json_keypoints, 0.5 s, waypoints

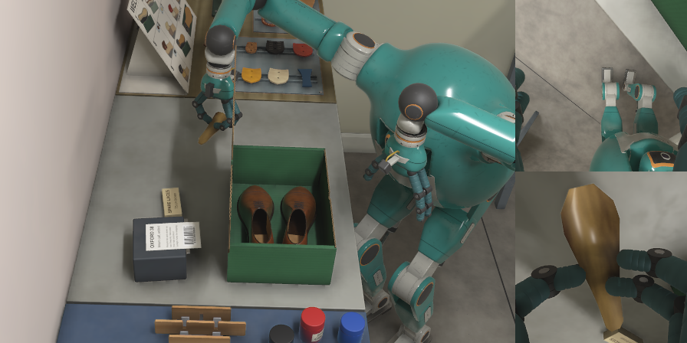R 474 -353 64, 12 7 -99, -28 96 4, 19, tips 0 -21 130, 12 20 132, -12 11 129. L 435 175 188, 0 0 -100, 0 -100 0, 126, tips 0 75 145, 12 -74 147, -12 -74 147. Base. Camera 1445 761 1231, -53 -52 -67, -73 68 5
{"right": {"points": [460.0, -361.7, 183.2, 479.3, -372.0, 63.6, 468.5, -334.2, 65.0], "thumb": [0.0, -21.0, 129.7], "index": [11.5, 20.4, 131.8], "middle": [-11.5, 10.6, 129.0]}, "left": {"points": [434.6, 174.6, 308.4, 434.6, 101.5, 188.5, 434.5, 247.6, 188.3], "thumb": [0.0, 75.1, 145.4], "index": [11.5, -74.0, 146.6], "middle": [-11.5, -74.0, 146.6]}, "base": [0.0, 0.0, 0.000]}

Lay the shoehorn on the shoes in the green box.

{"right": {"points": [377.0, -254.0, 234.9, 392.8, -264.5, 115.8, 396.3, -240.5, 116.6], "thumb": [0.0, -16.7, 128.2], "index": [11.5, 10.8, 127.1], "middle": [-11.5, 10.4, 129.1]}, "left": {"points": [434.5, 174.8, 308.3, 434.8, 101.6, 188.4, 434.6, 247.7, 188.3]}, "base": [-0.1, 0.1, 0.000]}
